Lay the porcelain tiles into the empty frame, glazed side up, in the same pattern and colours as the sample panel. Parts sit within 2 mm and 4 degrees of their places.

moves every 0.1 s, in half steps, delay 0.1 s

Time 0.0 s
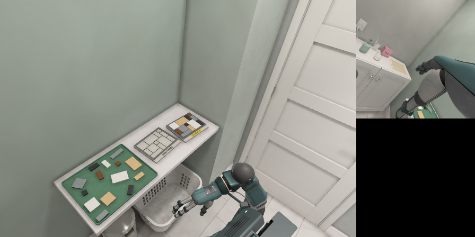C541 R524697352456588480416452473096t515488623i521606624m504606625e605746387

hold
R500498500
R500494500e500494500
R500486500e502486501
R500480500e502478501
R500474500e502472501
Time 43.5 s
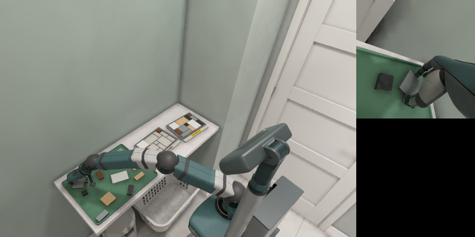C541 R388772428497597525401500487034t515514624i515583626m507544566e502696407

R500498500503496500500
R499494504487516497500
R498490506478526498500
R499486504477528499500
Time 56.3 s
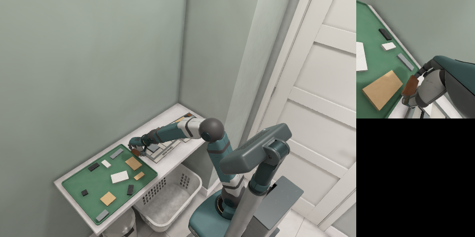C541 R460759476494599510416490554035t515512625i515581625m507543567e544656417

R574522551502518501500
R552524538502512501500
R530522523502506501500
R514516512
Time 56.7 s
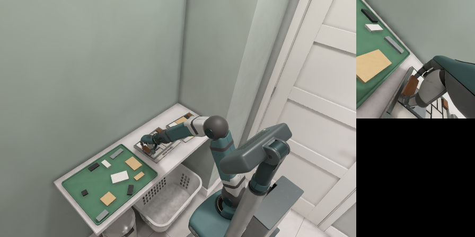C541 R473764485494599512422488562035t515512625i515581625m507543567e549655420

hold
R503500503500500500500
hold
hold
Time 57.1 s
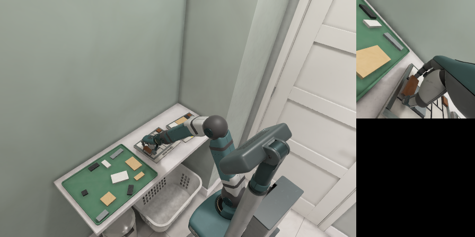C541 R474765486494599512423488563035t515512625i515581625m507543567e548655421

R500500500
R500504500
R500510500501498498500
R500514500
R500514500
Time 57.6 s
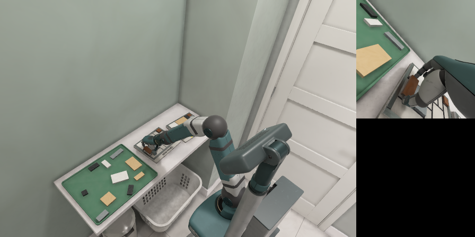C541 R474766486494599513422488562035t515512625i515581625m507543567e548656421

R500510500
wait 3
Rt500503500i500498500
Rt500499500i500499500
Rt500498500i500502500
Rt500496500i500504500
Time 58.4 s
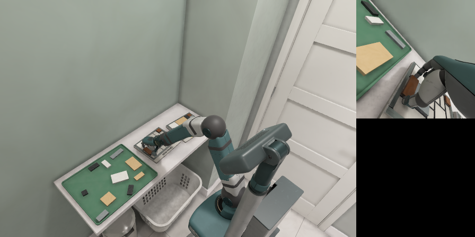C541 R474768486494599513422488562035t515512625i515581625m507543567e547657422

hold
Rt500498500m500500502
R500492500m500500504
R500480500m500500505
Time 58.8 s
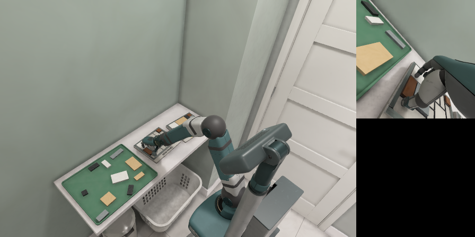C541 R474768486494599513422488562040t515509625i515585625m507543567e547656422

R500476500m500500505
hold
hold
hold
